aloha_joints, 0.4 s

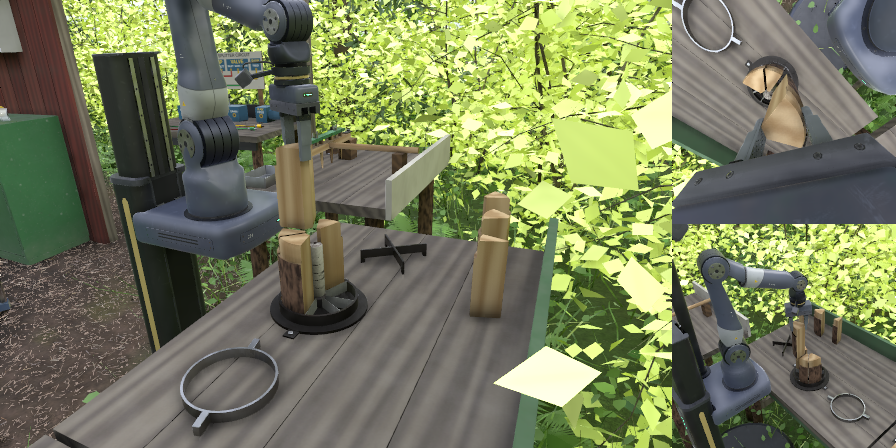R joints 15 3 106 0 72 -74, 348 -74 314, 0 0 -100, -86 51 0, 51. Torso joints 512. Base. Camera 808 -783 497, -44 82 -37, 89 46 -4
[0.256, 0.049, 1.843, 0.004, 1.248, -1.293, 0.47, 0.512, 0.000, 0.000, 0.000]

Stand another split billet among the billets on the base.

[0.254, 0.175, 1.978, 0.004, 0.990, -1.292, 0.37, 0.512, 0.000, 0.000, 0.000]
